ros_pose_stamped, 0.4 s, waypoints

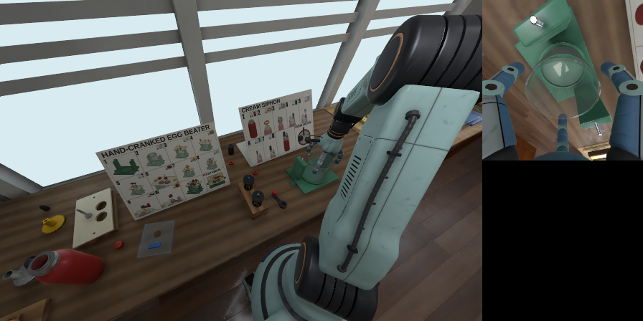R 309 -340 115, -1 1 -100, 51 -86 -1, 129, tips 0 -72 147, 63 36 147, -63 36 146. Base. Head -25 50. Camera 38 177 666, 58 -27 -76, -42 -91 0
pose: {position: {x: 0.3094, y: -0.3404, z: 0.1148}, orientation: {x: -0.964, y: -0.264, z: 0.004, w: 0.005}}
gripper: {position: 0.1286}
thumb: {thumb_x: 0.0000, thumb_y: -0.0721, thumb_z: 0.1465}
index: {index_x: 0.0627, index_y: 0.0361, index_z: 0.1466}
middle: {middle_x: -0.0627, middle_y: 0.0361, middle_z: 0.1463}
base: {forward: 0.0000, left: 0.0000, turn_left: 0.000}
head: {pan: -0.437, tilt: 0.871}

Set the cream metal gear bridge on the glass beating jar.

pose: {position: {x: 0.3130, y: -0.3270, z: 0.1604}, orientation: {x: -0.960, y: -0.276, z: -0.025, w: -0.037}}
gripper: {position: 0.1290}
thumb: {thumb_x: 0.0000, thumb_y: -0.0726, thumb_z: 0.1466}
index: {index_x: 0.0625, index_y: 0.0358, index_z: 0.1462}
middle: {middle_x: -0.0635, middle_y: 0.0367, middle_z: 0.1461}
base: {forward: -0.0007, left: 0.0003, turn_left: 0.000}
head: {pan: -0.435, tilt: 0.872}
